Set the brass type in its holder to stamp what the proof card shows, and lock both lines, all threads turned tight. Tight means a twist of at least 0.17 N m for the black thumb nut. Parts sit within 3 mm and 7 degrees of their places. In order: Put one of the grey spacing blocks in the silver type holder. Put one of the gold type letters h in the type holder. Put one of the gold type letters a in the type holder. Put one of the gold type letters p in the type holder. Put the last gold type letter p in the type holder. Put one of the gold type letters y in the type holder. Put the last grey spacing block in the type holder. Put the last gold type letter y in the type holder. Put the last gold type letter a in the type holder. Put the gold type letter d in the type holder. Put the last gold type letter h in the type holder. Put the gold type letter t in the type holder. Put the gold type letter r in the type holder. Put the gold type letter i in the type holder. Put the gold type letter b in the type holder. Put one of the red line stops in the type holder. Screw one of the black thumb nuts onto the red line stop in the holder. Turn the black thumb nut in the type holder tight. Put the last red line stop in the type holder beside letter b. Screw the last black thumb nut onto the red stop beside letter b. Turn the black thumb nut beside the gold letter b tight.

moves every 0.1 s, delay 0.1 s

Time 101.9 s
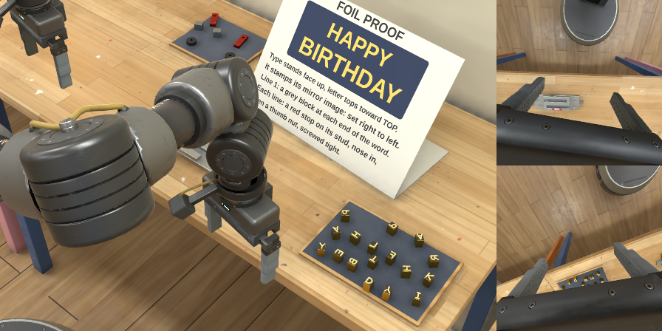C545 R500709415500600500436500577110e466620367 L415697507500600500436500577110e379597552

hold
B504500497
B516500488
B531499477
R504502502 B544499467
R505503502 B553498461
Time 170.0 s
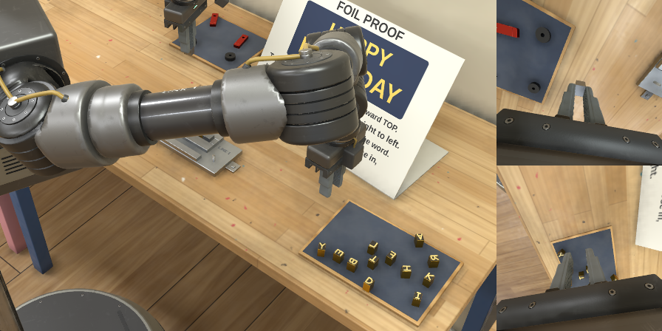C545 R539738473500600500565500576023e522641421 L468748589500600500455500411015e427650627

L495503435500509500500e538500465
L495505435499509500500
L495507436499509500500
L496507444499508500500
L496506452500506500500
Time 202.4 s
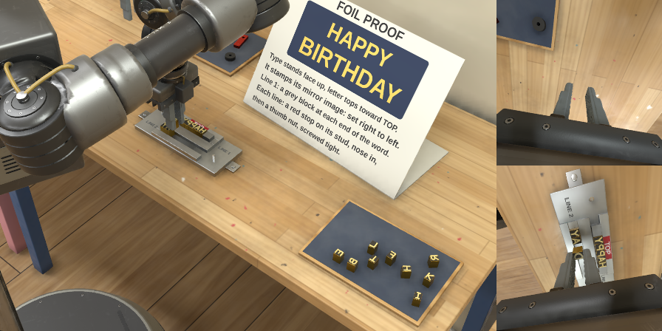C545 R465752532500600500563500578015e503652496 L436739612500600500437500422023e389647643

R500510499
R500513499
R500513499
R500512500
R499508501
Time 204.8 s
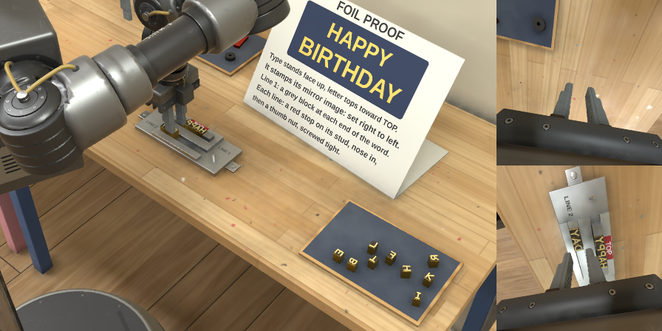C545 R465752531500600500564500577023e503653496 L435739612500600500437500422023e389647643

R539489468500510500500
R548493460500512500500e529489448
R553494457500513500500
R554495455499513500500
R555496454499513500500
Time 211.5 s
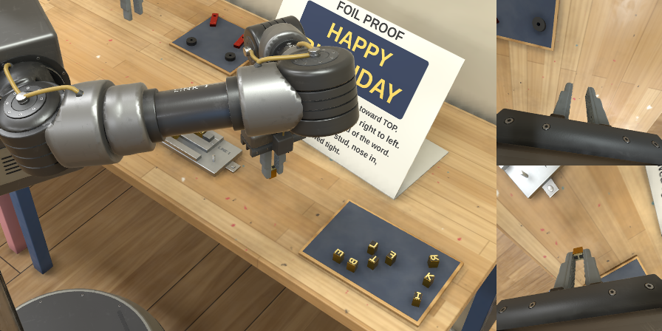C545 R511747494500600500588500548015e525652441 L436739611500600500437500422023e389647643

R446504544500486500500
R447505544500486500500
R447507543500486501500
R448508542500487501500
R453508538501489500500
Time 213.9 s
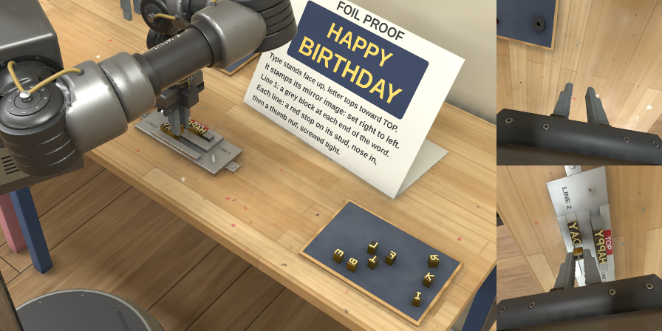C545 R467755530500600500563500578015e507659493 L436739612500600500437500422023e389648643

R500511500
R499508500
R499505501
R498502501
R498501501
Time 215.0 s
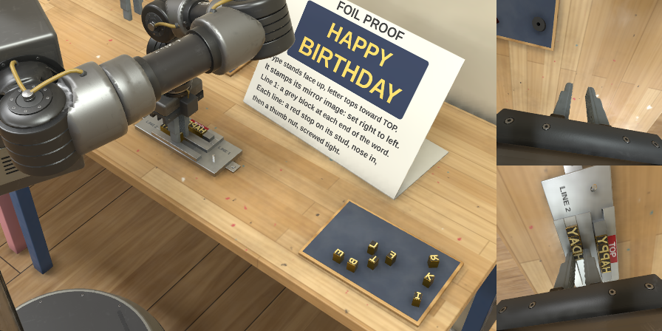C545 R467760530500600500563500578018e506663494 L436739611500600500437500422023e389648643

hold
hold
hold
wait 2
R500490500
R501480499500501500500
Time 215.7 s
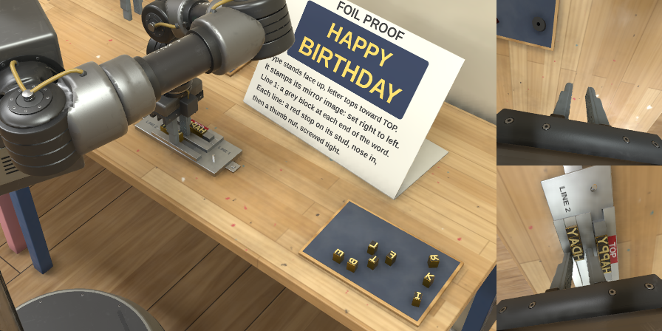C545 R467760530500600500563500578023e506664494 L436739612500600500437500422023e389648643

R505474495500506500500
R512476489500513500500
R525482479500524500500
R536490468500535501500e523485459
R545494460500544501500e526483448
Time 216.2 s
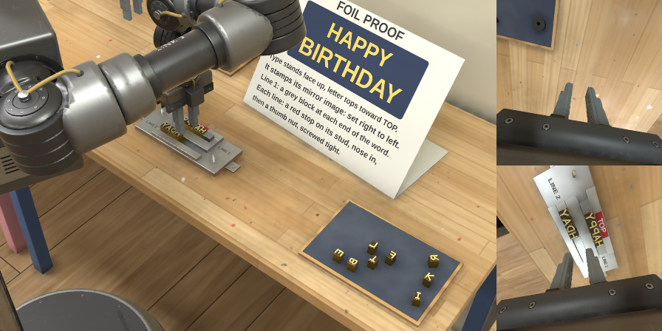C545 R473749525500600500579500561023e510656487 L435739612500600500437500422023e389648643

R549495456500549500500e526487441
R551496454500551500500e524495436
R551497455500551500500e520499435
R551499455500551500500e515500435
R551500455500551500500
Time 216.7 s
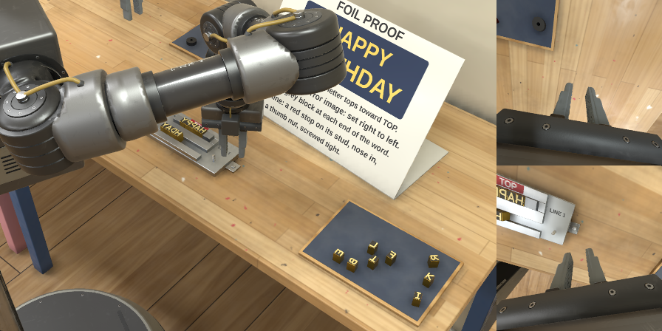C545 R498747503500600500598500482023e523651458 L436739611500600500437500422023e389647643

R552501454500552500500
R551502455499551499500
R551503455499551499500
R551504455500550500500
R551506455500550500500e495506457
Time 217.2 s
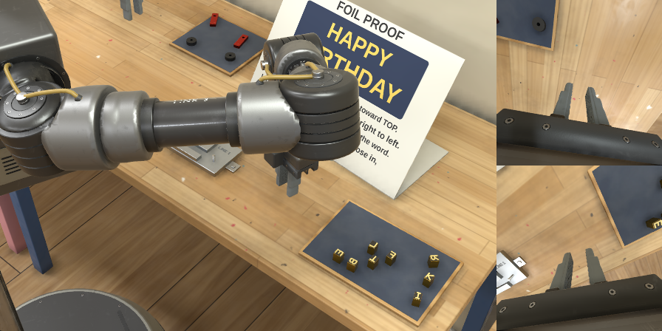C545 R523748481500600500548500412023e525654429 L436739611500600500437500422023e389648643

R550507455500551500500
R551508455499551499500
R550509456499550499500
R544509461500545499500
R537508468500538499500
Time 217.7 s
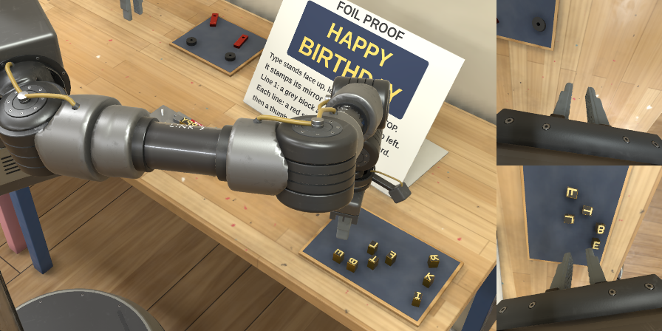C545 R548752459500600500464500407023e523659411 L436739611500600500437500422023e389647643

R526506478500526499500
R516503487500516499500
R507501494500508500500
hold
R500500500
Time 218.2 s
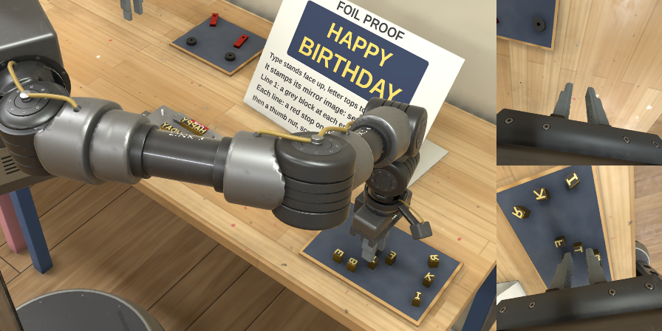C545 R558754451500600500434500425023e522662407 L436739611500600500437500422023e389647643

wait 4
R500500501
hold
R499500501
hold
hold
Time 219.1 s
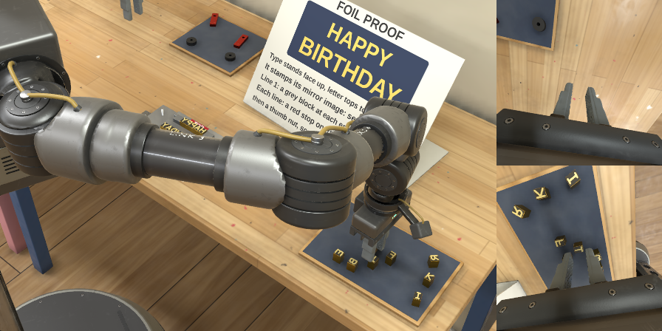C545 R558755451500600500434500424023e522662407 L436739611500600500437500422023e389647643

hold
R502502498
R504504497
R503506498
R501506499
R500509500
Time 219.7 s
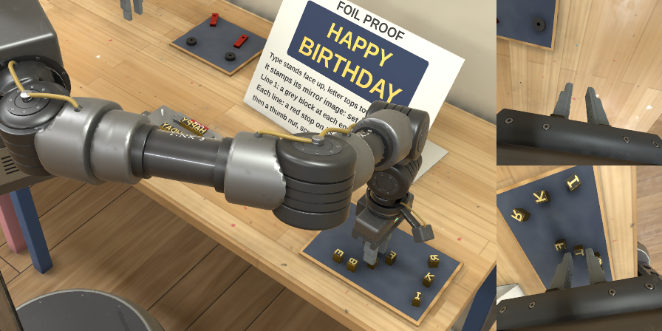C545 R559756450500600500434500425023e522663408 L436739611500600500437500422023e389647643

R500512500
R500510500
R500506500500500500495
R498502502
R496501503
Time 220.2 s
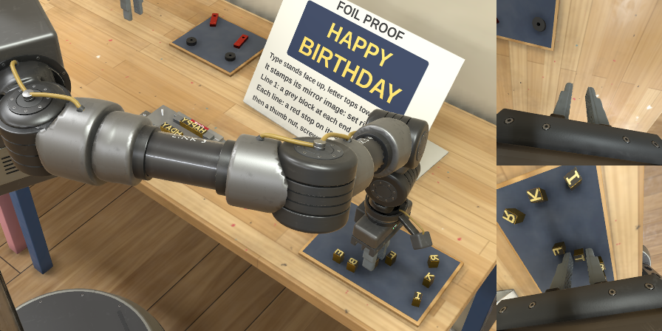C545 R559760450499600500435500424023e523666408 L436739611500600500437500422023e389647643

R496500503
R498500501
hold
R500500500500500500482
R500500500
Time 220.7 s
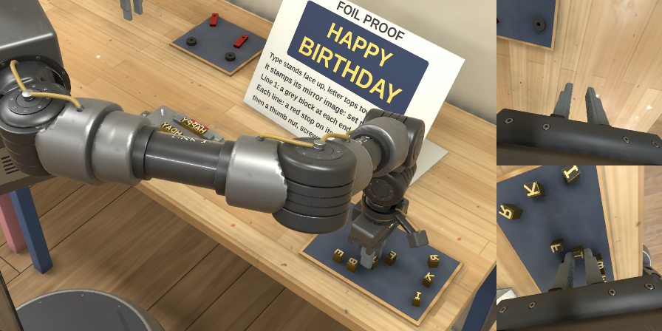C545 R557761451500600500435500424015e523666408 L436739612500600500437500422023e389647643

hold
hold
R500490500e500490499
R499480501
R495474505500495499500
R487476510499488500500
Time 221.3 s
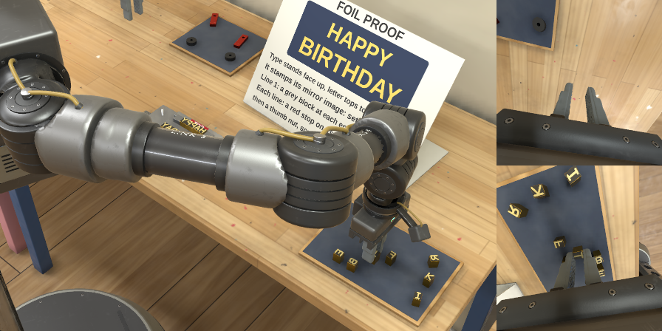C545 R557756452500600500435500424015e523663408 L436739611500600500437500422023e389647643

R476481520499475500500
R466488530500464501500
R457493538500455501500
R453494542500451500500e504489523
R450494545500449500500
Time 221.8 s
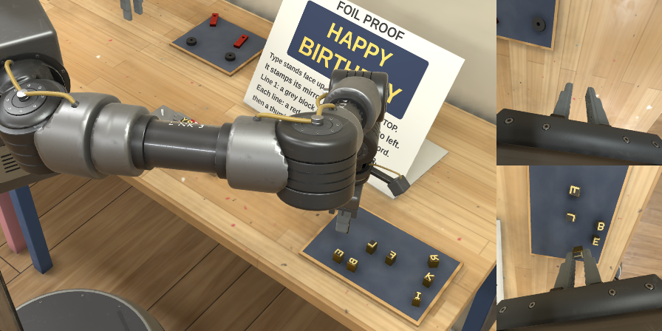C545 R542749464500600500483500401015e523657411 L436739611500600500437500422023e389647643

R450496544500449501500
R451496544500449501500
R451499543500449501500
R451500543500449501500e502494551
R450500543500449501500e499494556
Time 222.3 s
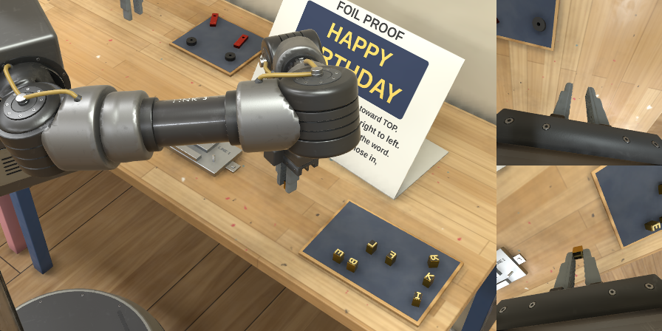C545 R518747486500600500565499424015e525653429 L436739611500600500437500422023e389648643

R450501544500449500500e496494559
R450503543500449500500
R451504543500449501500
R451505543500449501500
R451506544501449501500
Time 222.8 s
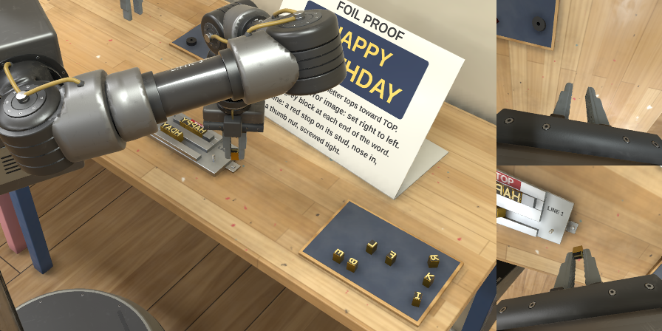C545 R494748507500600499600500502015e523652458 L436739612500600500437500422023e389647643

R451507542501450500500
R457507537500455500500e474501553
R464506531500462500500
R475504522500473500500
R484503514501483500500
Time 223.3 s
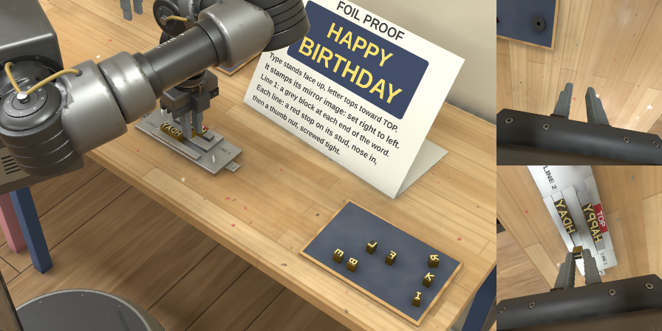C545 R472752525500600499571500571015e511653486 L435739612500600500437500422023e389648643

R493501506
hold
R500500500500500501500
hold
R500500500500500500500
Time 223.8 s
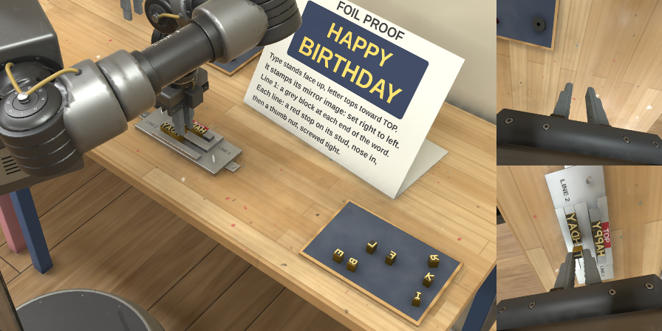C545 R470752528500600500563500578015e508654490 L436739612500600500437500422023e389648643

R501501499
R502504498
R502508498
R501512499
R500513499
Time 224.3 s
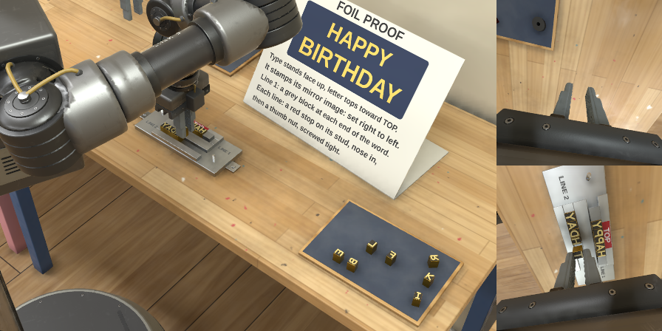C545 R470754528500600500563500578015e508655490 L436739612500600500437500422023e389648643

R500513500
R500510500
R499506500
R498503501
R498501502
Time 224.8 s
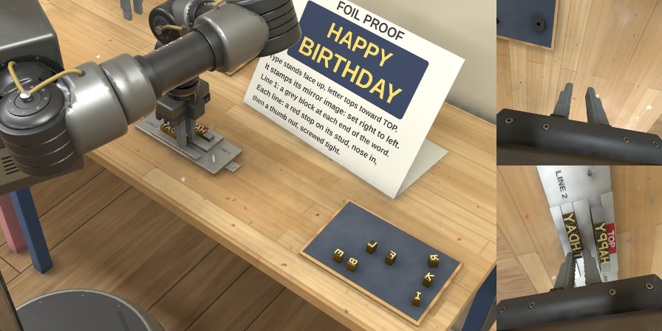C545 R470759528500600500563500578015e508660491 L436739612500600500437500422023e389648643

R498501502
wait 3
R499501500500500500510
R499501500500500500508
hold
hold
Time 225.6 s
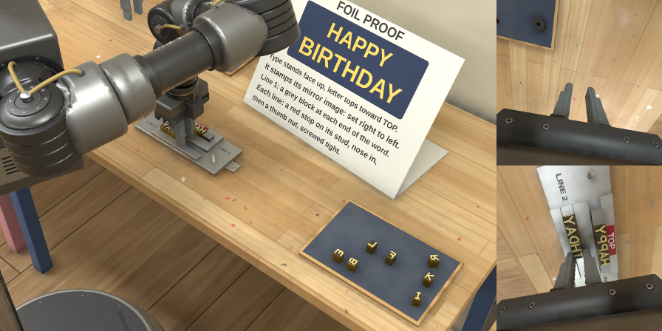C545 R470759528500600500563500578015e508660492 L436739611500600500437500422023e389648643

hold
hold
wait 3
R500490500
R501481499500501500500
R506475496500506500500
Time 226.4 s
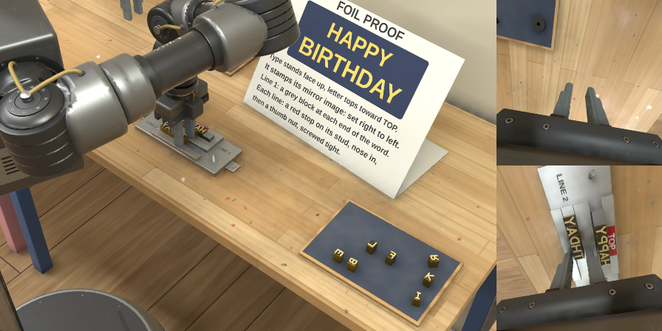C545 R469759528500600500563500578023e508659492 L436739612500600500437500422023e389648643

R513476491500513500500
R526482483500525500500
R538489475500537500500
R547494469500546500500
R551495466500550500500e523497448
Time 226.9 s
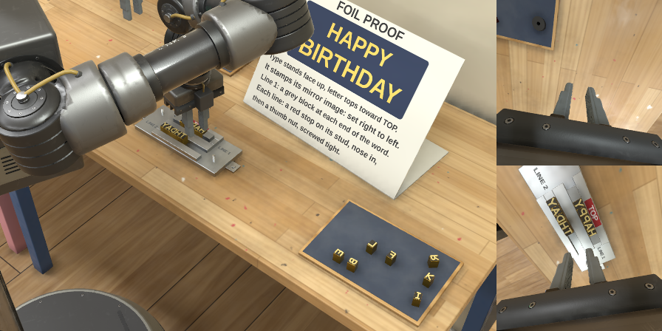C545 R478749522500600500584500554023e514652481 L435739612500600500437500422023e389648643

R552496464500552500500e520497446
R553496464500553500500
R553497465500552500500
R554498465500553500500
R554499465500553500500
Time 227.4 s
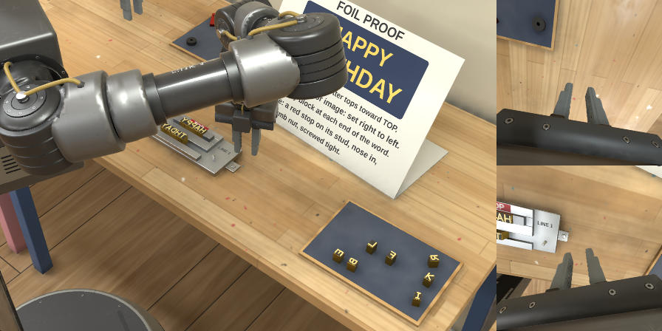C545 R504747505500600500595500469023e524652454 L435739612500600500437500422023e389647643

R553500464500552500500
R553501464500552500500e502505460
R553502464499553500500e500504467
R553503465499553499500e499502474
R553503466500552499500e498500478
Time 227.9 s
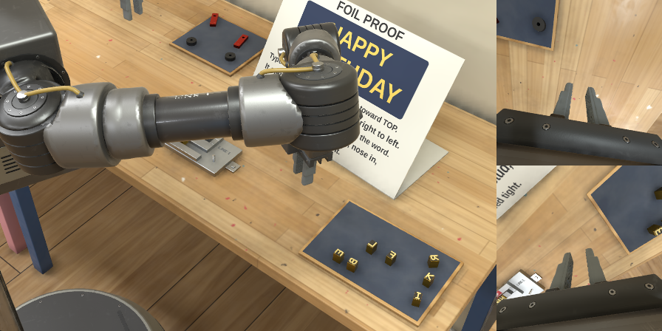C545 R531747488499600500534500406023e526655432 L436739611500600500437500422023e389647643

R553504466500552499500e499502483
R553505465500552500500e500509489
R553506465500553500500e501513494
R553508465500553499500e501513498
R553508466500553499500e502515506
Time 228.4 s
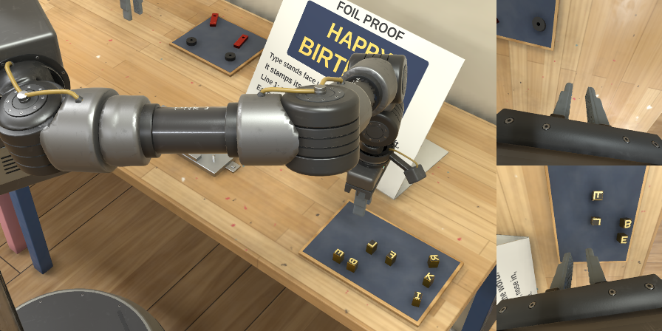C545 R557749471499600500447500415023e526658424 L435739611500600500437500422023e389647643

R552509466499551499500
R546508470499546499500
R539508475499539499500
R527506484500527499500
R517504490500517500500
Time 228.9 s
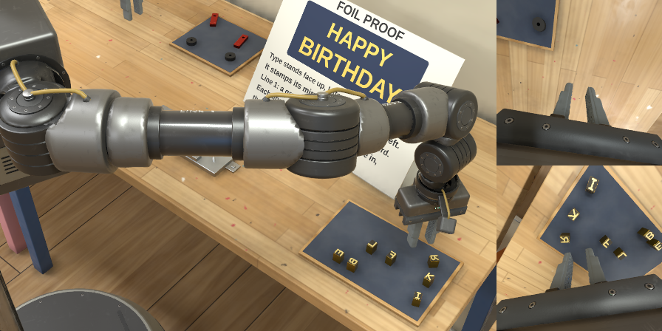C545 R581753455500600500402500482023e527667433 L436739611500600500437500422023e389647643

R508501496500508500500
hold
hold
hold
R501505500500500499500
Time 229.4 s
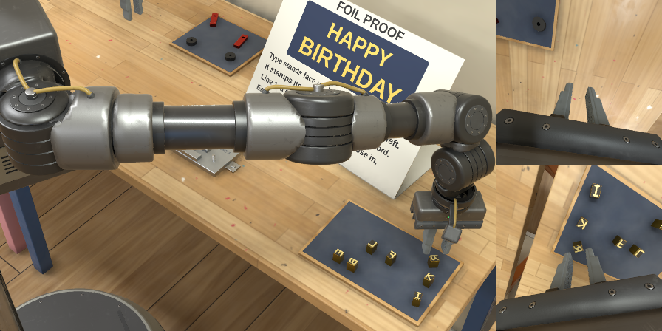C545 R585754452499600500400499497023e526671441 L436739612500600500437500422023e389647643

R502510501500501499500
R501514501
R501514501
R500511500
R500507500
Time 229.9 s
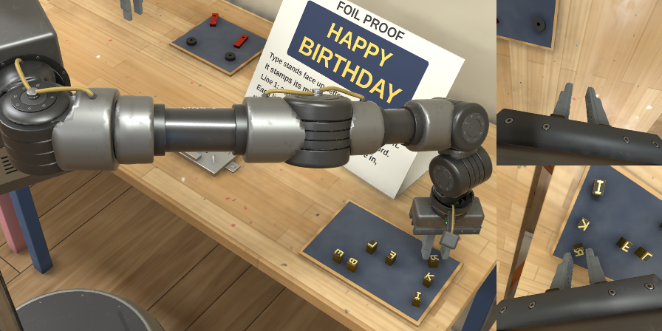C545 R586759453500600500400500498023e526674443 L436739612500600500437500422023e389647643

hold
hold
hold
R500500500500500500477
hold
hold
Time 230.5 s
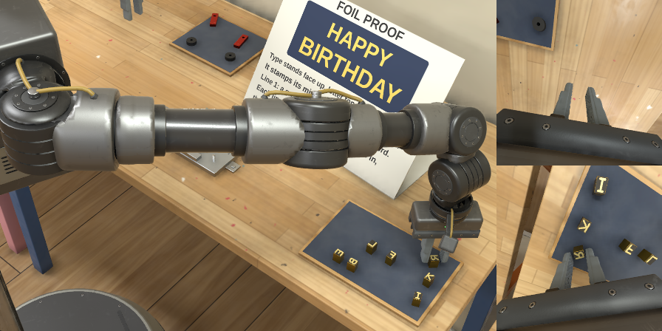C545 R586761453500600500400500498023e526676444 L436739612500600500437500422023e389647643

hold
hold
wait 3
R500490500
R499480500500499500500
R494473503500495500500e502475480
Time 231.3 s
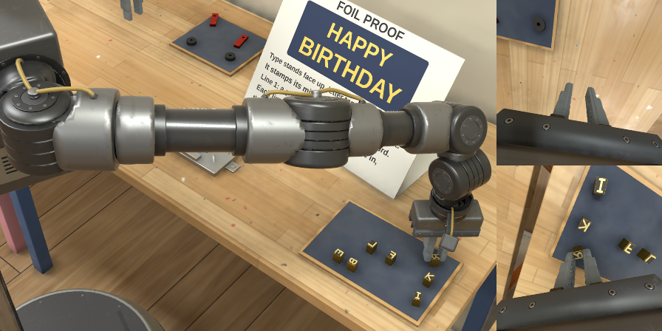C545 R586759453500600500400500498015e526675444 L436739612500600500437500422023e389647643

R486475507500488501500e503470471
R475481515500475501500e501469463
R464489522500464501500e498475465
R456492529500455500500e497479472
R451493533500450500500e497482482
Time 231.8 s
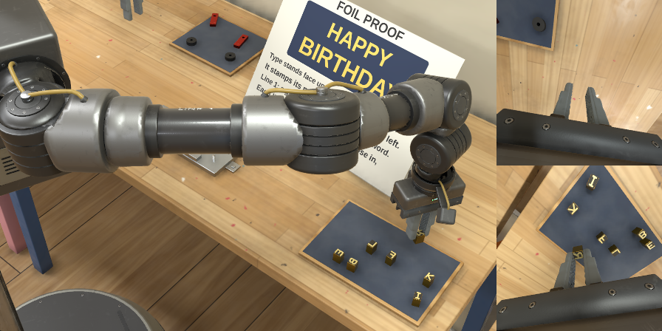C545 R575750459500600500408500461015e526662429 L436739611500600500437500422023e389648643

R447494535500447500500e497482489
R447495534500448501500
R447496534500447501500
R448497534500447501500
R447498535500446501500
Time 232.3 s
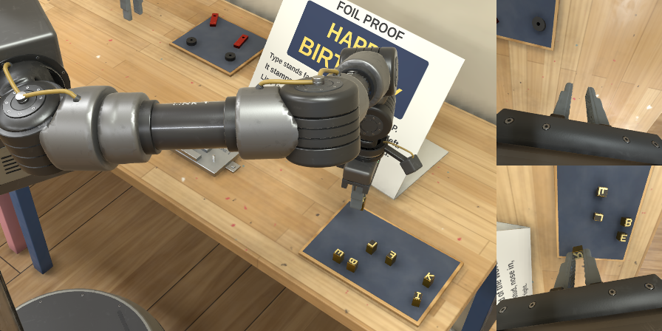C545 R550747476501600500472500404015e525654425 L436739612500600500437500422023e389647643

R447499535500446501500
R446500535500446501500
R448500534500448501500
R448501534500448500500
R448502534500448500500
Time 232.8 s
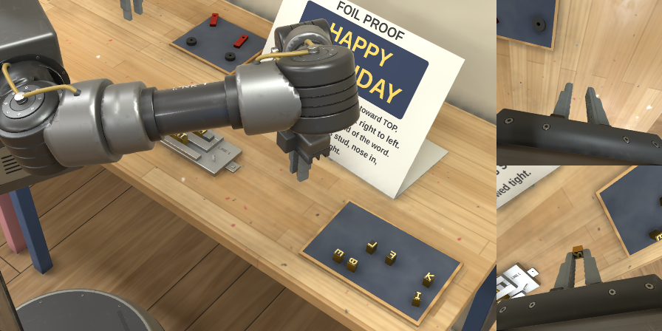C545 R524747493500600500560500420015e525650436 L436739612500600500437500422023e389647643

R448504534500447501500
R448504534500448501500
R447505534500447500500e488497553
R447505534500447500500e485497554
R448507534500447500500e480500557
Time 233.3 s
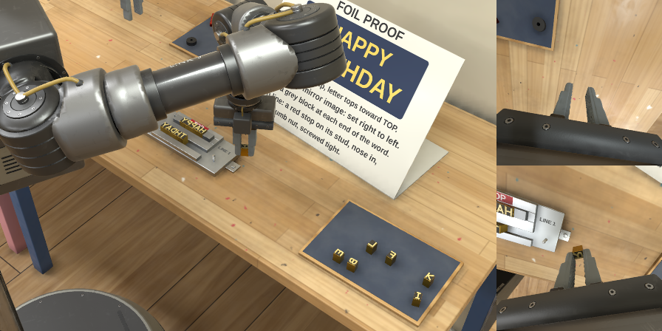C545 R498749509500600500600500498015e522649459 L436739611500600500437500422023e389647643

R449507533500448501500
R454507530500453501500
R461506525500460500500
R472505518500471500500
R482503511500482500500
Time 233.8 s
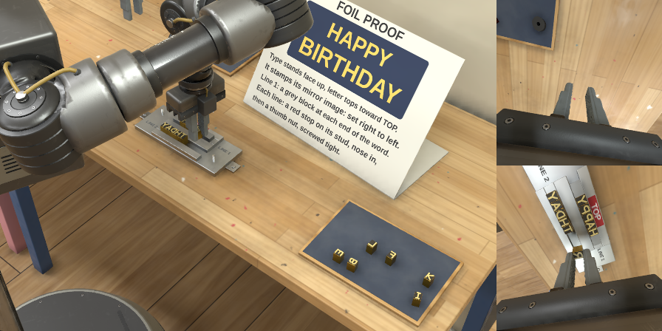C545 R476752524500600500572500570015e511650484 L436739612500600500437500422023e389647643

R492502505501491500500
hold
hold
R500499499
hold
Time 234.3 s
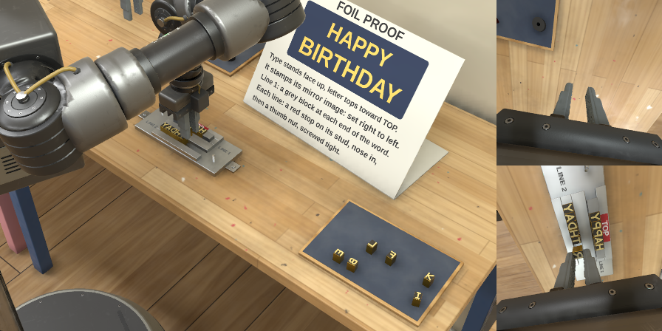C545 R473753526500600500563499578015e509651489 L436739611500600500437500422023e389647643

R500500500
R501503499
R501507499
R500512499
R500514499
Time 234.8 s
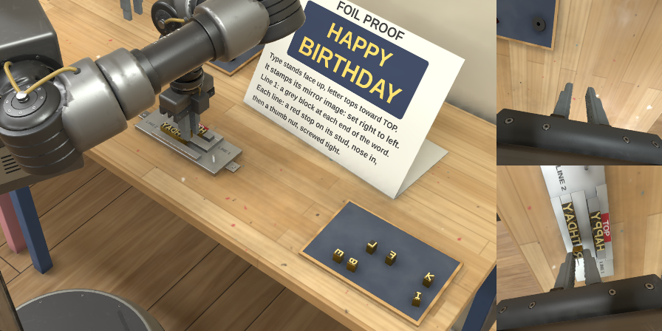C545 R473755526500600500563500578015e509652489 L436739612500600500437500422023e389647643

R500513500
R500509500
R499506501
R498504501
R498502501
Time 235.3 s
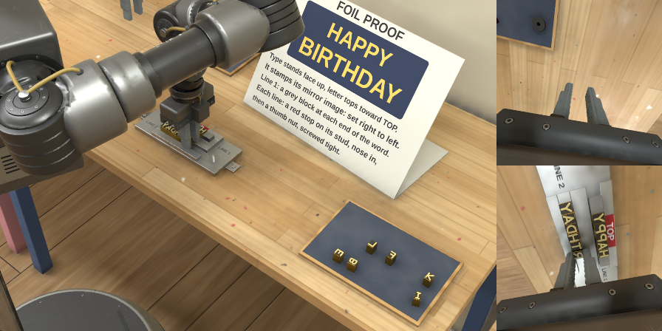C545 R472760526500600500563500578015e509657490 L436739612500600500437500422023e389647643

R499501501
hold
hold
R499500501500500501510
R499500501500500501508
hold
